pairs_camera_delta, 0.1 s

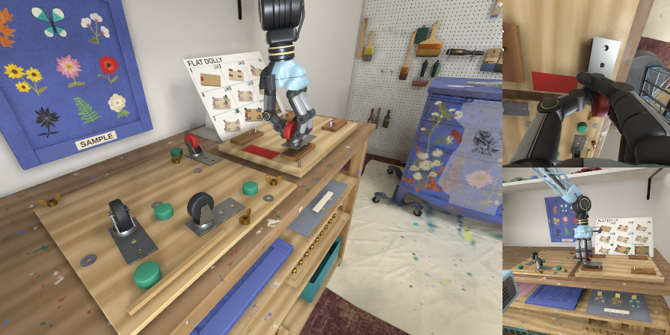R 90 -98 631, 11 87 48, 84 18 -52, 24, tips 0 -1 173, 30 -8 173, 0 47 178, -30 37 178. Base. Camera 321, -4 -87 -48

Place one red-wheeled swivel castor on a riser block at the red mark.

position x=-1 y=+2 z=+1 rotation rx=+0.0 ry=+0.2 rz=-0.3 grip=-15 thumb thumb_x=+0 thumb_y=+10 thumb_z=-5 index index_x=+0 index_y=+0 index_z=+0 middle middle_x=+0 middle_y=-14 middle_z=-2 ring ring_x=+0 ring_y=-9 ring_z=-1
